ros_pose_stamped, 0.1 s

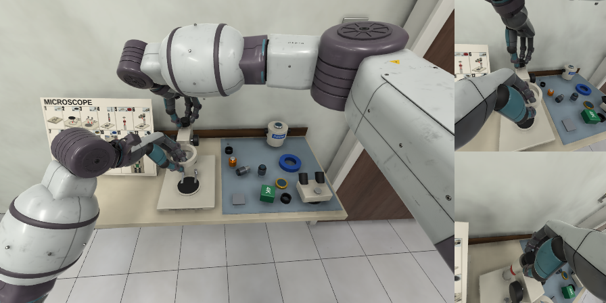R 820 116 967, 1 0 -100, 73 -69 1, 28, tips 20 32 153, 35 80 155, 9 80 154. L 646 120 920, 1 -57 -82, -100 -2 0, 5, tips 21 -47 153, 34 -73 154, 9 -73 154. Base. Head -3 43. Camera 233 -4 1351, 73 -4 -68, -5 -100 0
right_pose: {position: {x: 0.8200, y: 0.1159, z: 0.9668}, orientation: {x: 0.919, y: 0.395, z: 0.005, w: 0.002}}
right_gripper: {position: 0.0275}
right_thumb: {thumb_x: 0.0204, thumb_y: 0.0317, thumb_z: 0.1534}
right_index: {index_x: 0.0349, index_y: 0.0797, index_z: 0.1550}
right_middle: {middle_x: 0.0088, middle_y: 0.0795, middle_z: 0.1538}
left_pose: {position: {x: 0.6458, y: 0.1204, z: 0.9203}, orientation: {x: 0.680, y: -0.668, z: 0.216, w: 0.211}}
left_gripper: {position: 0.0055}
left_thumb: {thumb_x: 0.0213, thumb_y: -0.0469, thumb_z: 0.1528}
left_index: {index_x: 0.0337, index_y: -0.0729, index_z: 0.1538}
left_middle: {middle_x: 0.0091, middle_y: -0.0726, middle_z: 0.1544}
base: {forward: 0.0000, left: 0.0000, turn_left: 0.000}
head: {pan: -0.052, tilt: 0.747}

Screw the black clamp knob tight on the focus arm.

right_pose: {position: {x: 0.8201, y: 0.1152, z: 0.9679}, orientation: {x: 0.873, y: 0.488, z: 0.001, w: 0.002}}
right_gripper: {position: 0.0282}
right_thumb: {thumb_x: 0.0203, thumb_y: 0.0323, thumb_z: 0.1531}
right_index: {index_x: 0.0347, index_y: 0.0803, index_z: 0.1547}
right_middle: {middle_x: 0.0088, middle_y: 0.0805, middle_z: 0.1537}
left_pose: {position: {x: 0.6452, y: 0.1203, z: 0.9205}, orientation: {x: 0.679, y: -0.669, z: 0.215, w: 0.211}}
left_gripper: {position: 0.0000}
left_thumb: {thumb_x: 0.0215, thumb_y: -0.0597, thumb_z: 0.1484}
left_index: {index_x: 0.0327, index_y: -0.0658, index_z: 0.1514}
left_middle: {middle_x: 0.0085, middle_y: -0.0656, middle_z: 0.1514}
base: {forward: -0.0001, left: 0.0001, turn_left: 0.000}
